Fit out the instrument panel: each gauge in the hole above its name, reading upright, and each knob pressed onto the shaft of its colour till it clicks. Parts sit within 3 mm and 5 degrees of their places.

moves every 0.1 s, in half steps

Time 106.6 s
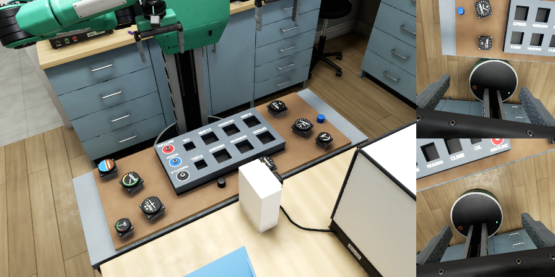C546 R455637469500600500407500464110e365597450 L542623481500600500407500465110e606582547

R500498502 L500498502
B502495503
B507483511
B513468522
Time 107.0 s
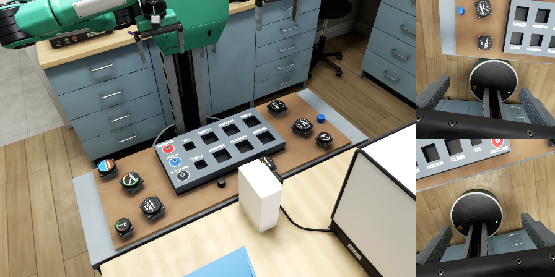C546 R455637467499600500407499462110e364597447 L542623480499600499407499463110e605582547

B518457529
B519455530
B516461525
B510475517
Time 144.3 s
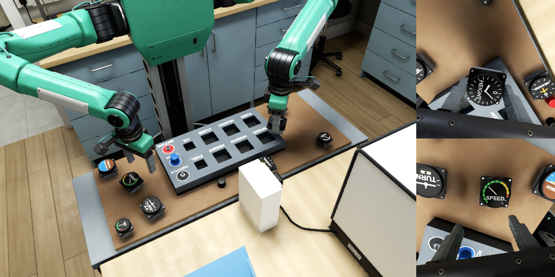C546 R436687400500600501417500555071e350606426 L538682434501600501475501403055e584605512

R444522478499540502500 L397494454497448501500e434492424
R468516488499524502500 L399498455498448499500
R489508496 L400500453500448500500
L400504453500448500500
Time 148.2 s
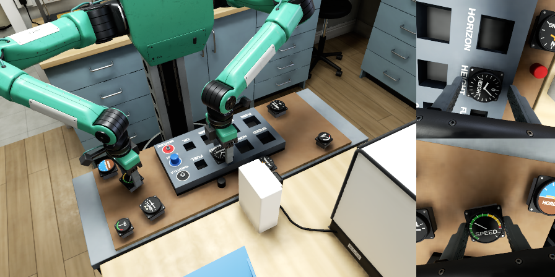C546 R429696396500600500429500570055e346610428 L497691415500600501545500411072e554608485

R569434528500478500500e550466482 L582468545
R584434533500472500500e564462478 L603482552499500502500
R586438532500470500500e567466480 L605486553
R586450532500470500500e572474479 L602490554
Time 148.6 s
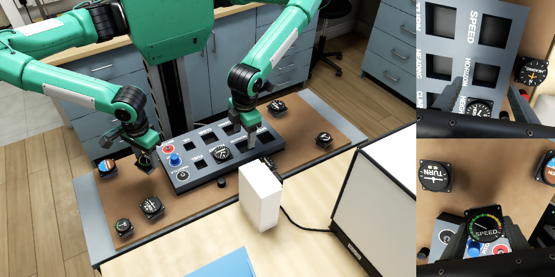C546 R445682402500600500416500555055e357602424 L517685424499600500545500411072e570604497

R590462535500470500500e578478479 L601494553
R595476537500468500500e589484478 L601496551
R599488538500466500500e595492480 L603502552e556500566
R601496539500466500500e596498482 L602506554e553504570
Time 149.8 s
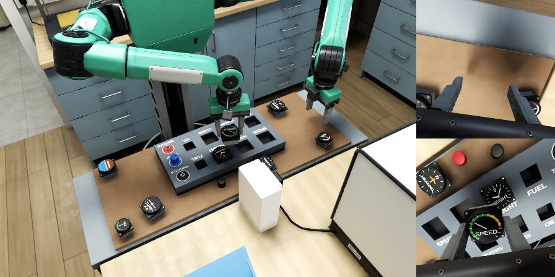C546 R506680425499600501401499485055e415602419 L580695456499600500545500411072e600610542

R595514537499466497500 L588532545e516524547
R593516536500466500500 L566498536e511510539
R590518533500468500500 L545452523e505488531
R567522526499476497500 L520412511e500474521
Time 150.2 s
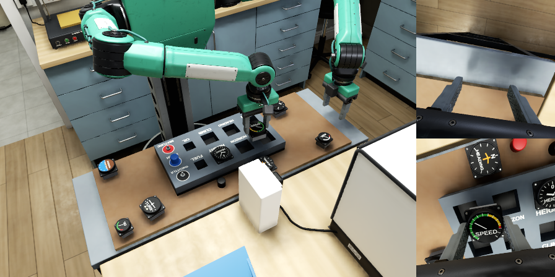C546 R527684432499600501408499462055e435607425 L595695463499600500545500411072e603612552

R543520518499484497500 L503392503e496464518
R517512507 L496382501e494462511
R503504503 L496384499e492460506
L498402499500500500500
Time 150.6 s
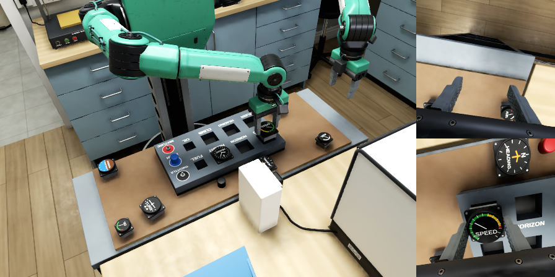C546 R533687434500600500411500455055e441610427 L596675463500600500545500411072e602604556

L498424499
L497456501
L497482501
hold
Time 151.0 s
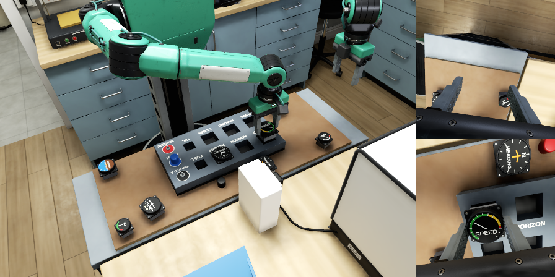C546 R533687434500600500411500455055e442610427 L596662463500600500545500411072e601601557

hold
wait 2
R494496498 L494498500
R492496498 L492498499
hold
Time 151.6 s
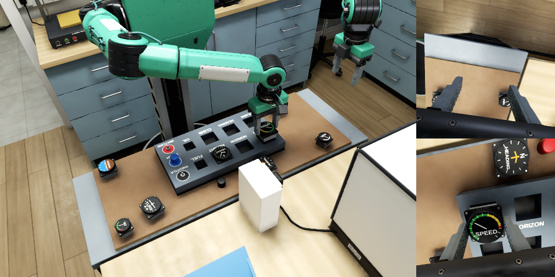C546 R532687434500600500411500455055e441610427 L595662463500600500545500411072e601600557

hold
L497496501
hold
R497502501
R499508502
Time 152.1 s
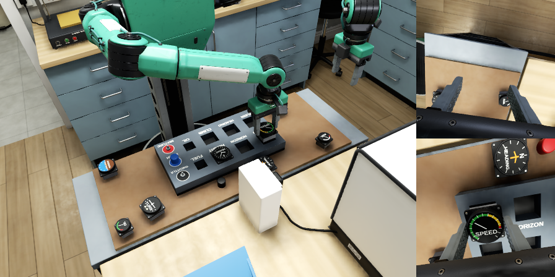C546 R532687434500600500411500455055e441610427 L595662463500600500545500411072e601600556

R499516502
R497524501
R496530501
R496530501
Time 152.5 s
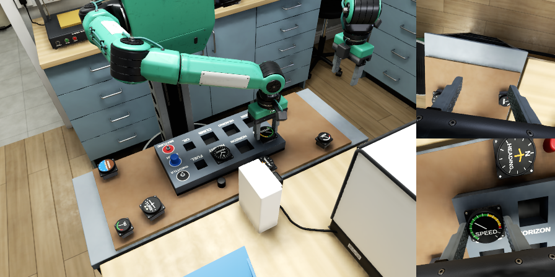C546 R532692434500600500411500455055e442613427 L595662463500600500545500411072e601600556

R496522501
hold
hold
R497500501500500500511
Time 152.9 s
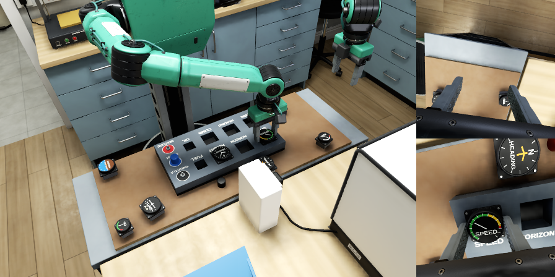C546 R532695434500600501411501455055e442615427 L595662463500600500545500411072e601600556

hold
hold
hold
hold
R497486501
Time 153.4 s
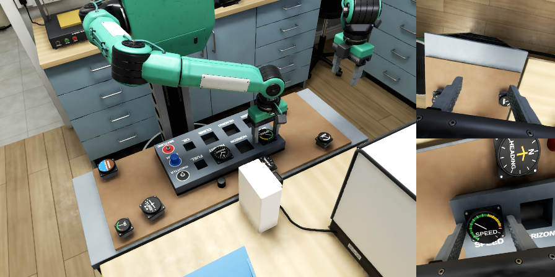C546 R532695434500600501411500455066e442615427 L595662463500600500545500411072e601600556

R497466501
R491444489
R479436466
R468444443
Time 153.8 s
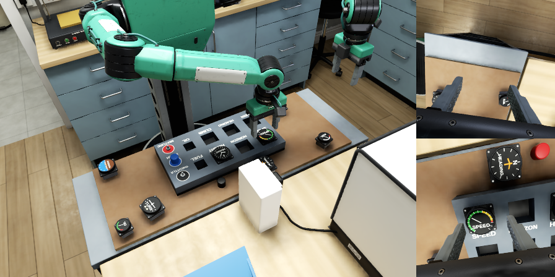C546 R530684429500600500411500455066e439610426 L595662463500600500545500411072e601600556

R461460426
R457474417
R456482415
R456490415
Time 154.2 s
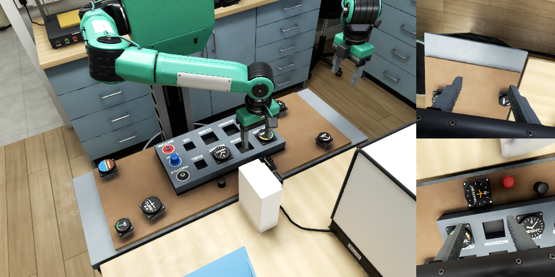C546 R523680414500600501411501455066e430609422 L595662463500600500545500411072e601600556

R455500416e472508489
R462522429 L497498501
R472552449
R485566474
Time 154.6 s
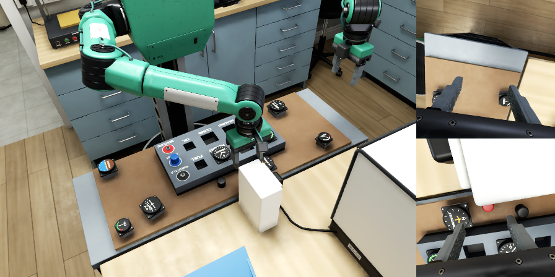C546 R516685399500600501411501455066e426612420 L595662463500600500545500411072e601601557

R492556491
R497534501
hold
hold
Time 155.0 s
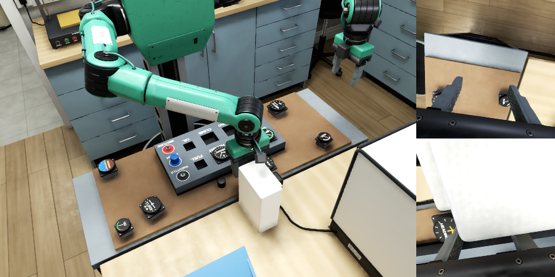C546 R515693398500600501411500455066e426617419 L595662463500600500545500411072e601601557

hold
R496498501500498500474
hold
R497498501500500500500
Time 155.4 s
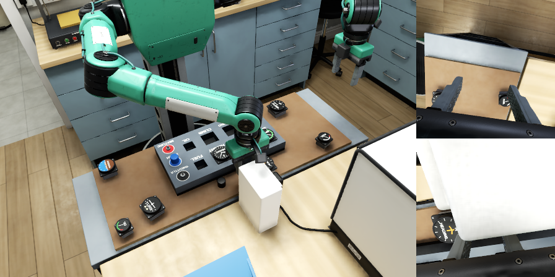C546 R515693398500600501411500454040e426617419 L595662463500600500545500411072e601601557

hold
hold
R496512501
R494536498
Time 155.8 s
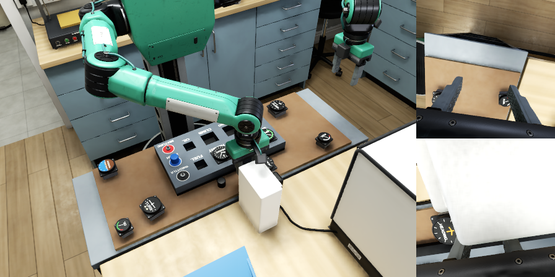C546 R515694398500600501411500455040e426617419 L595662463500600500545500411072e601600557

R494550498
R496548499
R497530501
R497512503
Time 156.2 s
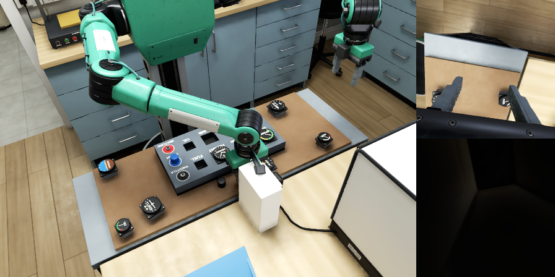C546 R515703398500600501411500455040e427623419 L595662463500600500545500411072e601601557

hold
hold
R498498499500498500460
hold
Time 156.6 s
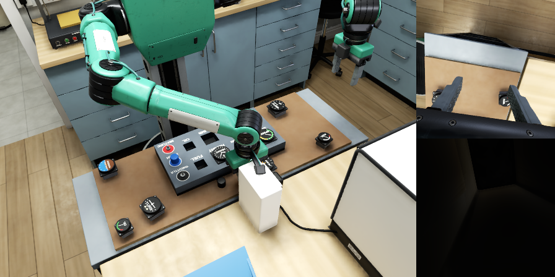C546 R515703398500600501411500454025e427623419 L595662463500600500545500411072e601601557

R497498501
hold
hold
R497484501 L497512501
R497462501 L497536501
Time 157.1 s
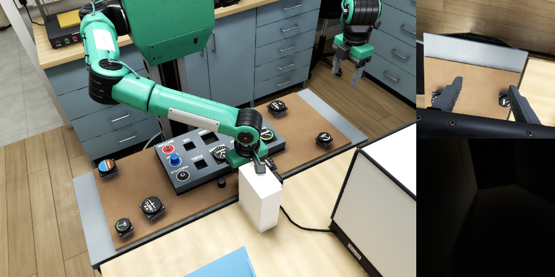C546 R515702398500600501411500454024e427623419 L595664463500600500545500411072e601601556

R497434501 L497568503
R495412503500502500500e495452503 L497594503e505532485
R475414511500518500500 L497610503e504534480
R444436524500540500500 L495612503e504536476
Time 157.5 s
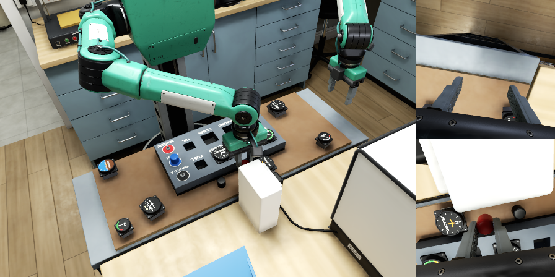C546 R513687399500600500409500458024e423613419 L595681463499600500545500411072e602607555

R418464535500558500500 L489600496498506499500
R406478539500566500500 L479578487498512499500
R402488542502570501500 L463532471498522499500
R404492545502570501500 L445474455500536500500
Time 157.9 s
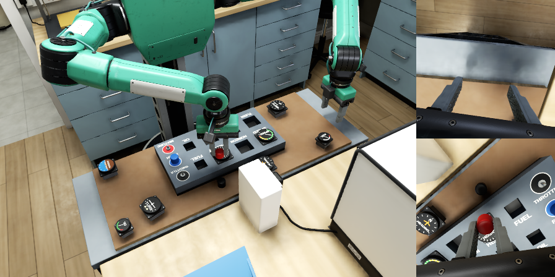C546 R496682406500600500400500502024e405605417 L592698460499600500537500407072e602613549

R404498545502570501500e413474502 L430440442500546500500
R402502544500572500500e420474506 L421440437500550500500
R402506542500572500500 L418456434498554499500
R404508543502570501500 L415472431498556499500e464488415
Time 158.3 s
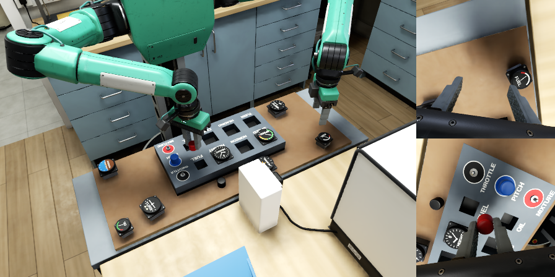C546 R476682415500600500414501550024e386599418 L577687447500600500502500400072e598608536

R405512541502570501500 L412484428500558500500e458494409
R407516542502568501500 L411486425500560500500e452498407
R421520536500558500500 L412492426500560500500
R445522527499542502500 L414496428498558499500
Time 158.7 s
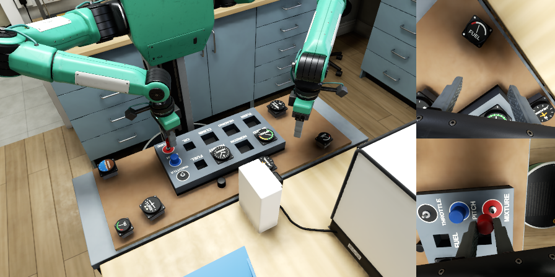C546 R456686423501600500449500586024e369599421 L556684430500600500456500410072e588607518

R472518516499522502500 L414502428498558499500
R489508507502508501500 L414506426500558500500
L414512426500558500500
R499498502500500500500 L414514428497558501500e425524419
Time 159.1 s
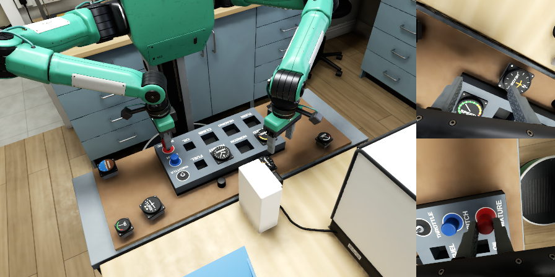C546 R454688424500600501455499589024e366600422 L538687414500600500423500436072e576611500

L426518443498550499500
L448518460498536499500
L471516478500522500500
hold
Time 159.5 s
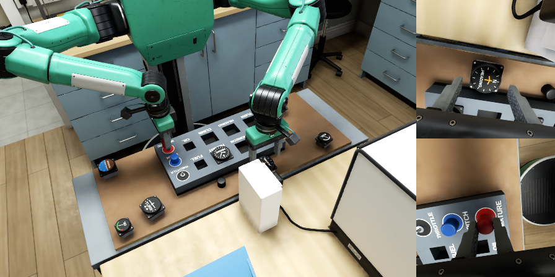C546 R454688424500600501455499589024e366599422 L528690406500600500410500456072e565615490

hold
hold
hold
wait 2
R503498503 L503498505
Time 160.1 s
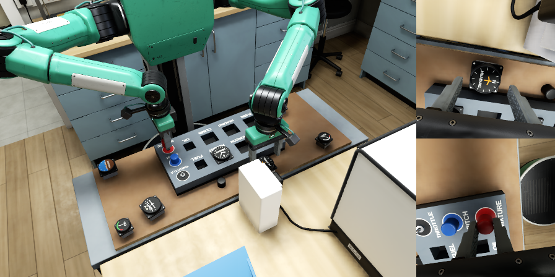C546 R454688424500600501455499589024e366599422 L528690406500600500410500456072e565615490

R505498504 L504498506
hold
hold
hold
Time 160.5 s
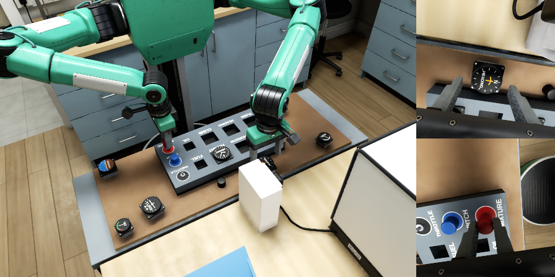C546 R454688425500600501455499589024e367599421 L529690406500600500410500456072e565615491

R499502502
R501504504
R501506504
R501508503
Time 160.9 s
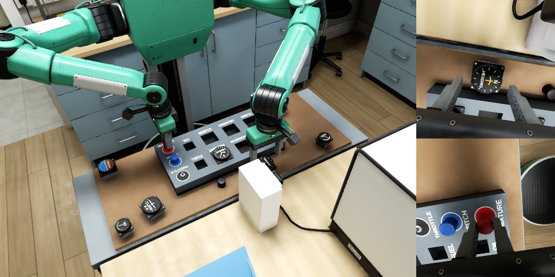C546 R454689425500600501455499589024e367600421 L529690406500600500410500456072e565615491

R501512503
R499512502
R499508502
hold
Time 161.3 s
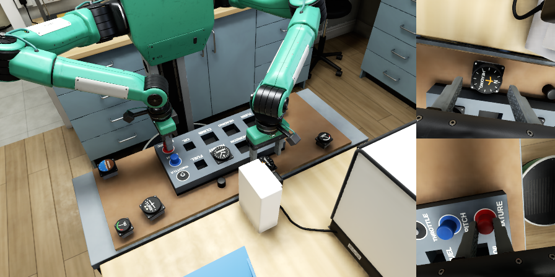C546 R454692425500600501455499589024e368601421 L529690406500600500410500456072e565615491

hold
R501510503 L497516501
R501520503 L498534499497498501500
R499528502 L498540499
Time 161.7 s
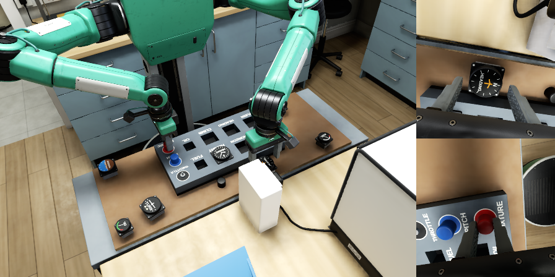C546 R454692425500600500455500589024e368601421 L528695406500600499410499456072e565617490

R499534502e513512494 L502530501
R499534502 L500518500
hold
hold
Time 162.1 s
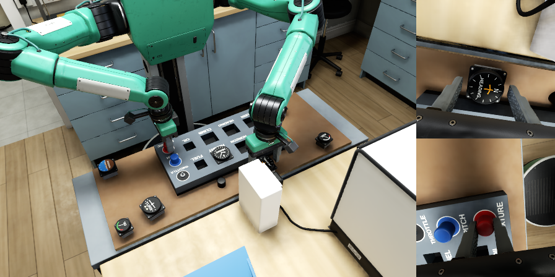C546 R455693425500600500455500589024e369601420 L528698406499600499410499455072e565620490

hold
L502498501
hold
L503500499
hold
L501500498
